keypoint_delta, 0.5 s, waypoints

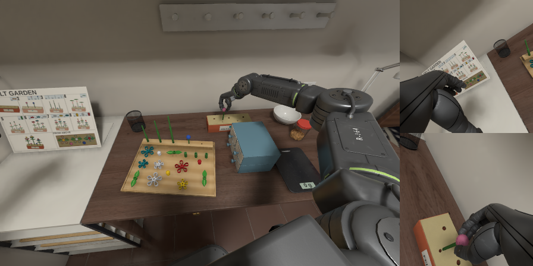R 127 446 604, 0 100 0, -58 0 82, 15, tips 13 24 104, 20 52 105, 5 52 105, -8 34 49, -17 31 47. L -458 241 179, 0 100 0, 36 0 -93, 81, tips 13 10 103, 18 -89 104, 3 -90 105, -11 -90 102, -24 -88 86. Base. Head -21 46. Camera 594, 0 72 70, 100 0 0

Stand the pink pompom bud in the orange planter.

R501507497491499512509499488t502514496i499491497m500494497r500500499l500501500 B500500500
